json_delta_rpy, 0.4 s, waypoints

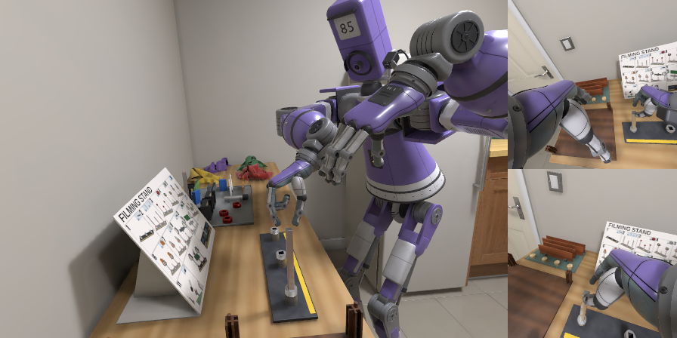R 578 231 1018, 22 37 -90, 91 -42 5, 12, tips 15 28 124, 15 66 125, 7 44 71, -10 40 66. L 528 373 1161, 0 -26 -97, -100 0 0, 96, tips 15 12 123, 21 -106 124, 4 -106 125, -13 -107 122. Base. Camera 871 710 1283, -41 -88 -25, -90 44 -6

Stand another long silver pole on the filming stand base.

{"right": {"position": {"x": 18.7, "y": -159.8, "z": 17.6}, "rotation": {"roll": -5.4, "pitch": 2.8, "yaw": -0.1}, "grip": 0.15, "thumb": {"thumb_x": 0.0, "thumb_y": -2.0, "thumb_z": 0.0}, "index": {"index_x": 0.0, "index_y": 2.0, "index_z": 0.0}, "middle": {"middle_x": 0.0, "middle_y": 0.0, "middle_z": 2.0}, "ring": {"ring_x": -0.3, "ring_y": 0.0, "ring_z": -0.5}}, "left": {"position": {"x": 0.1, "y": -0.1, "z": -0.1}}, "base": {"forward": 0.0, "left": 0.1, "turn_left": 0.0}}
